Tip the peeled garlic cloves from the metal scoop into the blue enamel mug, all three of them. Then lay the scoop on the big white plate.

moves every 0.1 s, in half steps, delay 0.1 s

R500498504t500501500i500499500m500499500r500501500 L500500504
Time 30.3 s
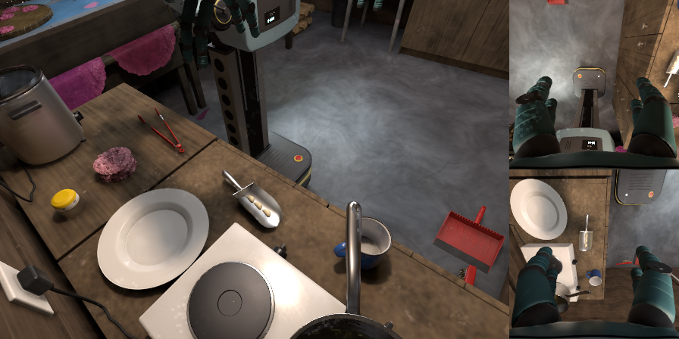C549 R481551374500600500567500575112t519434631i519566631m481566631r481434631e429520425 L567556428500600500434500425111t519566631i519434631m481434631r481566631e563522502

R498512502t500512500i500488500m500488500r500512500
R496532500
R492560498500502500500t500511500i500489500m500489500r500511500
R488584496500504502500t500510499i500490499m500490499r500510499
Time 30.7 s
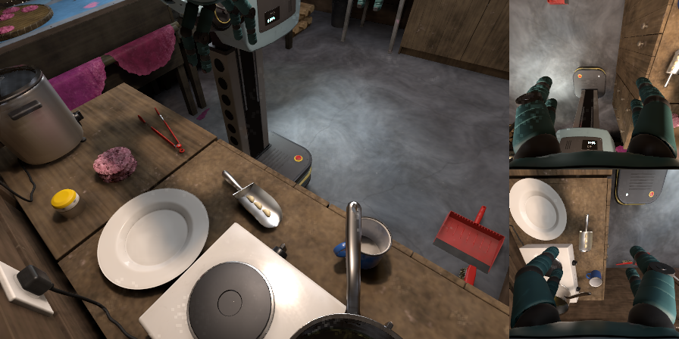C549 R481555374500600500567500574095t519445631i519556632m481556632r481444632e428521425 L568556428500600500434500425111t519566631i519434631m481434631r481566631e563522502

R488602496502504502500t500511500i500490500m500490500r500510500
R488610496502504502500t500511500i500489500m500489500r500511500
R488614496502504502500t500511500i500489500m500489500r500511500
R488614496502506502500t500505500i500491500m500491500r500509500
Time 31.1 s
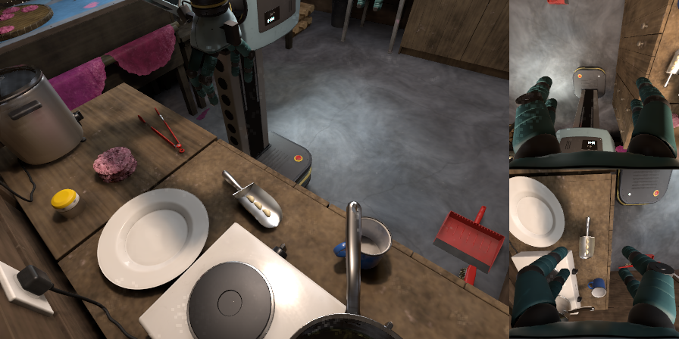C549 R478573372499600502569500573072t519457631i519545631m481545631r481455631e423527423 L567556428500600500434500425111t519566631i519434631m481434631r481566631e563522502

R488614496502506502500t500504500i500496500m500496500r500504500
R490614496502506502500t500501500
R490614496502504502500t500507499i500491499m500491499r500509499
R490614496500504502500t500501500i500498500m500498500r500502500
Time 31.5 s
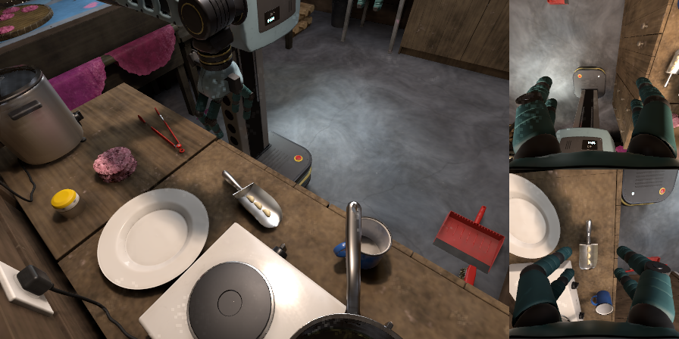C549 R476597371497600504571499570059t519463631i519538631m481538631r481462631e420534419 L567556428500600500434500425111t519566631i519434631m481434631r481566631e563522502

R486614496500504502500t500507500i500489499m500489499r500511499
R482614494500504502500t500498500i500502500m500502500r500498500
R482608492500504502500t500498500
R484600492500504502500
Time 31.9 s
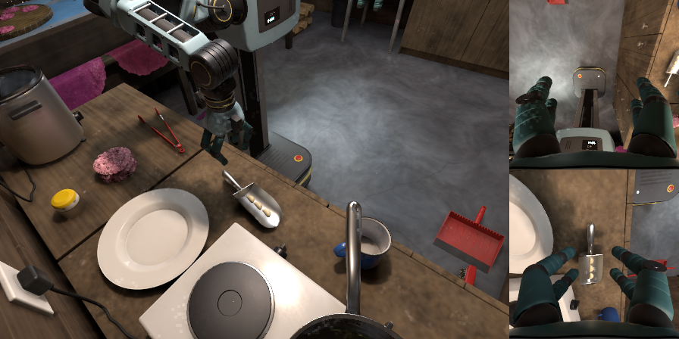C549 R473618369496600505573500568053t519465631i519534631m481534631r481466631e421539415 L568556428500600500434500425111t519566631i519434631m481434631r481566631e563522502

R490582496500504502500
R494562500
R498538502
hold
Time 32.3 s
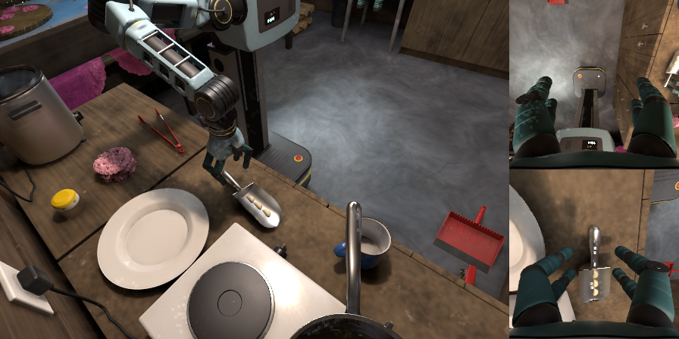C549 R472631368495600506574500567057t519463631i519536631m481536631r481464631e422544412 L568556428500600500434500425111t519566631i519434631m481434631r481566631e563522502

R498504502
hold
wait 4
R500496504
hold
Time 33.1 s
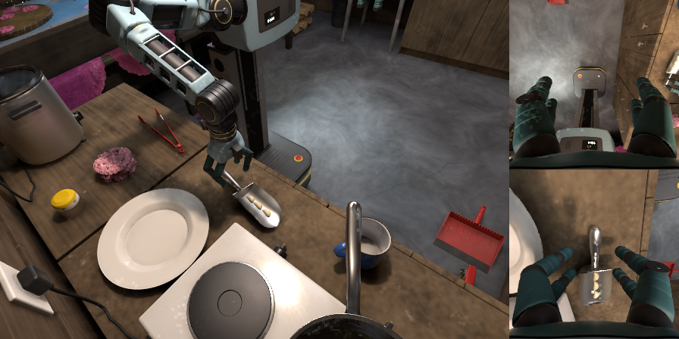C549 R472631368495600505574500567057t519463631i519536631m481536631r481464631e422544411 L568556428500600500434500425111t519566631i519434631m481434631r481566631e563522502

hold
R500498504
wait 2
R500516502t500505500i500495500m500495500r500505500
R502534502500502500500
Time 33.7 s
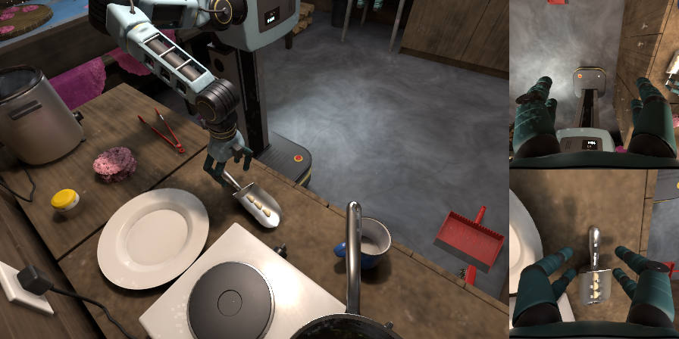C549 R472632368495600505574500567056t519464631i519536631m481536631r481464631e422545411 L568556428500600500434500425111t519566631i519434631m481434631r481566631e563522502

R502548502t500505500i500495500m500495500r500505500
R504548502t500505500i500495500m500495500r500505500
R502538502t500505500i500495500m500495500r500505500
R502528504t500505500i500495500m500495500r500505500
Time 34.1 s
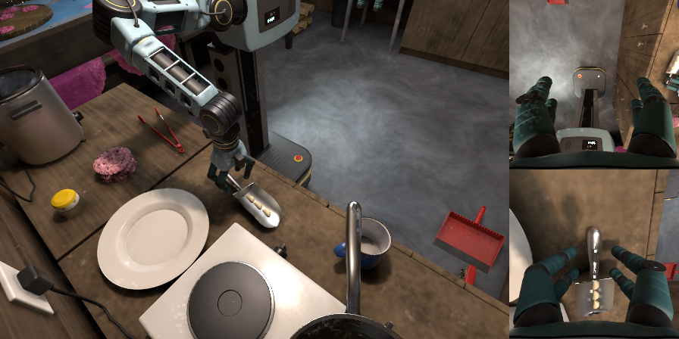C549 R473639368495600506575500566045t519470631i519531631m481531631r481469631e423549409 L567556428500600500434500425111t519566631i519434631m481434631r481566631e563522502

R500518504t500505500i500495500m500495500r500505500
R500510502t500505500i500495500m500495500r500505500
Rt500505500i500495500m500495500r500505500
R500500502t500505500i500495500m500495500r500505500
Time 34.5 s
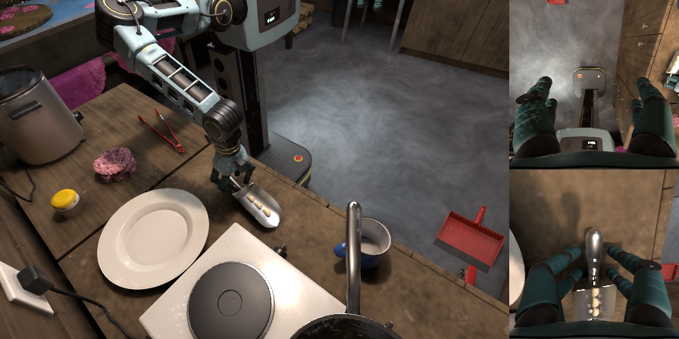C549 R473643368495600505575500566033t519476631i519525631m481525631r481475631e423551408 L568556428500600500434500425111t519566631i519434631m481434631r481566631e563522502

Rt500505500i500495500m500495500r500505500
Rt500505500i500495500m500495500r500505500
Rt500505500i500495500m500495500r500505500
Rt500505500i500495500m500495500r500505500
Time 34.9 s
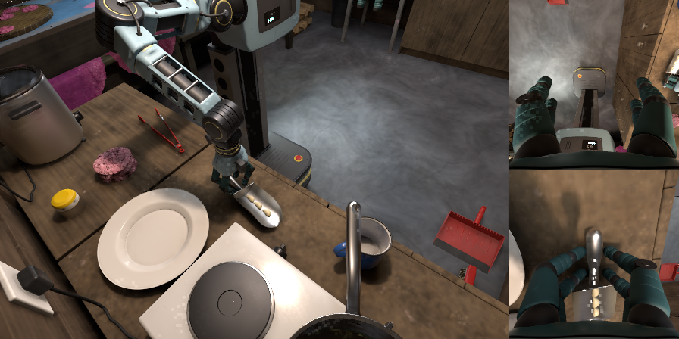C549 R473643368495600505575500566022t519482631i519520631m481520631r481480631e423552408 L568556428500600500434500425111t519566631i519434631m481434631r481566631e563522502

Rt500501500i500499500m500495500r500505500
Rm500495500r500505500
Rt500499500m500495500r500505500
Rt500502499i500497499m500499499r500501499
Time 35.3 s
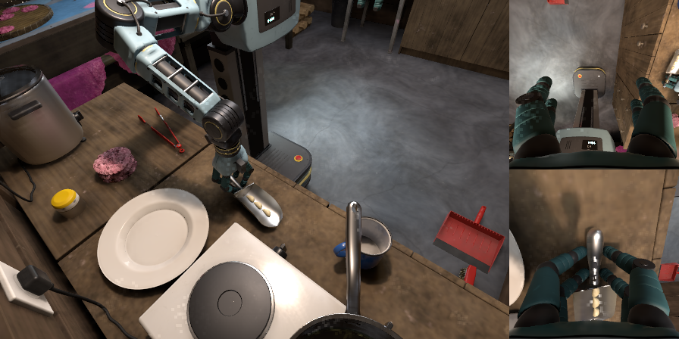C549 R473643368495600505575500566021t519483631i519519632m481515632r481485632e423552408 L568556428500600500434500425111t519566631i519434631m481434631r481566631e563522502

Rt500512495i500482493m500485493r500515493
Rt500522490i500469484m500471483r500529483
Rt500527486i500461476m500463475r500538475
R500496504t500526486
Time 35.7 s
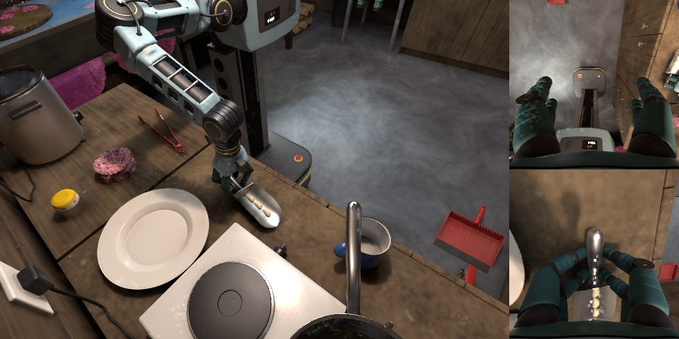C549 R473643368495600505575500566016t519485630i519517631m481513630r481487630e423552408 L567556428500600500434500425111t519566631i519434631m481434631r481566631e563522502

R500484504r500536476
R504468506498502498500r500535476
R510446512496506496500
R515428520494512494500
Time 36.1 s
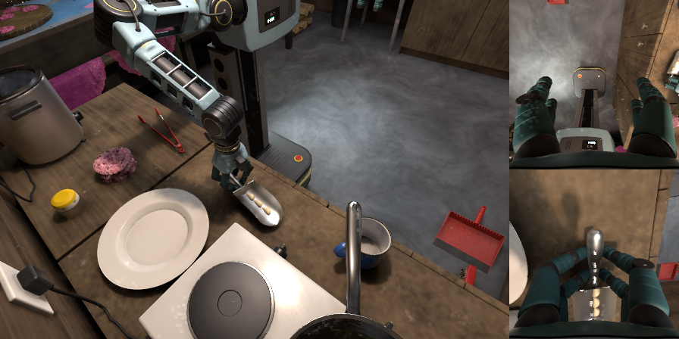C549 R474639369496600504576500565015t519486630i519517631m481513630r481488630e423548409 L568556428500600500434500425111t519566631i519434631m481434631r481566631e563522502

R525406533490518494500
R535392541488524492500
R545386545492530492500
R555390545500532490500
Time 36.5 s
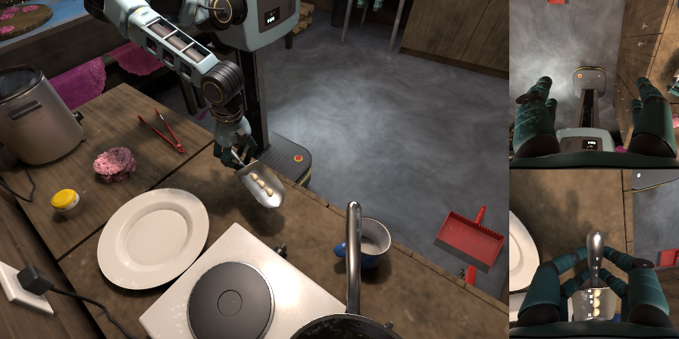C549 R479621375501600498584501554015t519486630i519517631m481513630r481488630e421536417 L568556428500600500434500425111t519566631i519434631m481434631r481566631e563522502

R571402540506532484500e498494506
R585418532513532478500
R595436524513532470500
R602452519513532468500
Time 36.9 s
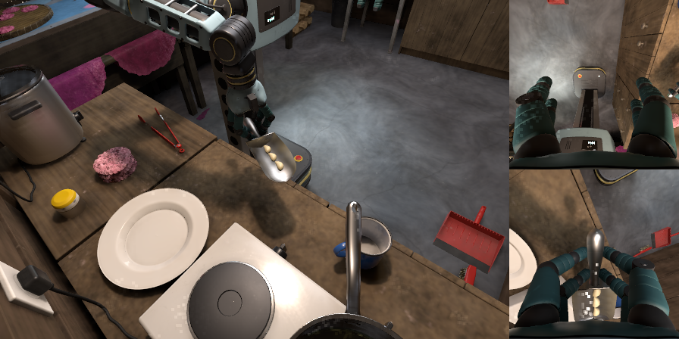C549 R493606381512599502592489536015t519486630i519517631m481513630r481488630e422536417 L567556428500600500434500425111t519566631i519434631m481434631r481566631e563522502

R604466515511532464500
R604476513509530464500
R602484509507530462500
R602490505505528460500
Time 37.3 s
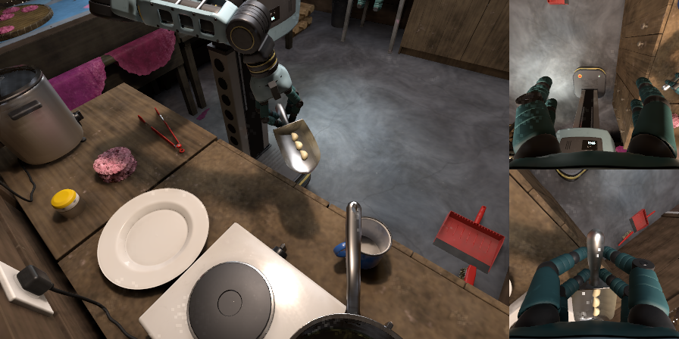C549 R512601382532595503593468518015t519486630i519517631m481513630r481488630e425539411 L568556428500600500434500425111t519566631i519434631m481434631r481566631e563522502

R602494501503528460500
R602498499501528460500
R602502495499528460500
R602508493497528460500e552472485
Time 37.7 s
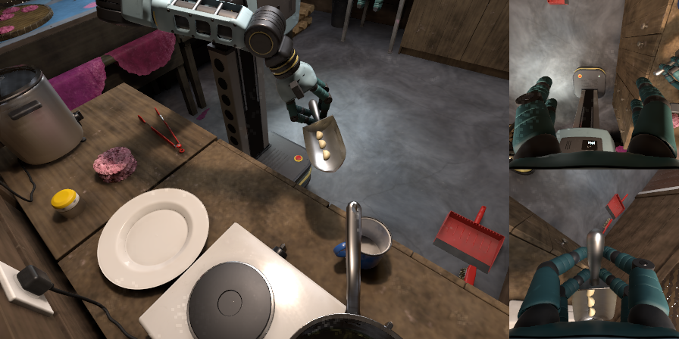C549 R528601382549587498587451503015t519486630i519517631m481513630r481488630e429540408 L567556428500600500434500425111t519566631i519434631m481434631r481566631e563522502

R602512487495528458500e582438496
R605518481493528458500t500524488i500462476e620410509
R605528473491528460500
R601536465491526462500
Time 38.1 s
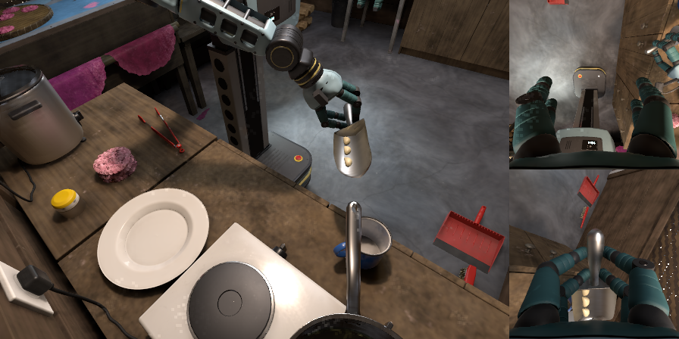C549 R547604378567573486573432491015t519486630i519517631m481513630r481488630e443530407 L567556428500600500434500425111t519566631i519434631m481434631r481566631e563522502

R591540458489524466500e640494494
R575540456489520470500e601530477
R553536461491518478500e567542472
R533528469492512484500e539542473
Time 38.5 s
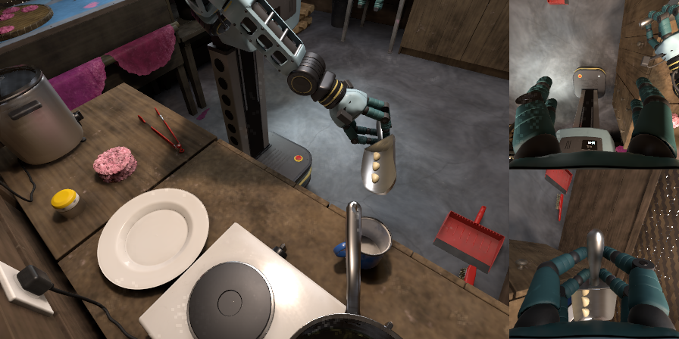C549 R565612370577557472555418485015t519486630i519517631m481513630r481488630e470527405 L568556428500600500434500425111t519566631i519434631m481434631r481566631e563522502

R518516482494508492500e520530483
Re510516492
R502500500498502498500 L500498506
hold
